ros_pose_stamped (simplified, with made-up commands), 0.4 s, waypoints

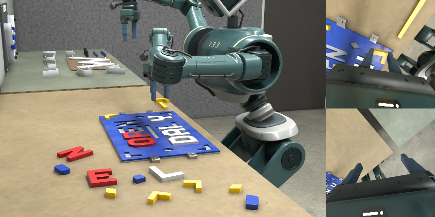R 301 -474 230, 0 0 -100, -51 -86 0, 110. L 297 2 65, 0 0 -100, -97 -23 0, 39. Base. Camera 711 1513 422, -26 -93 -25, -96 27 0
right_pose: {position: {x: 0.3008, y: -0.4739, z: 0.2299}, orientation: {x: 0.965, y: -0.263, z: 0.000, w: 0.001}}
right_gripper: {position: 0.1100}
left_pose: {position: {x: 0.2966, y: 0.0019, z: 0.0646}, orientation: {x: -0.784, y: 0.621, z: -0.001, w: 0.001}}
left_gripper: {position: 0.0390}
base: {forward: 0.0000, left: 0.0000, turn_left: 0.000}

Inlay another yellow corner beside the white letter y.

right_pose: {position: {x: 0.3014, y: -0.4736, z: 0.2298}, orientation: {x: 0.967, y: -0.255, z: 0.000, w: -0.002}}
left_pose: {position: {x: 0.2826, y: 0.0183, z: 0.0446}, orientation: {x: -0.708, y: 0.706, z: 0.001, w: 0.002}}
left_gripper: {position: 0.0332}
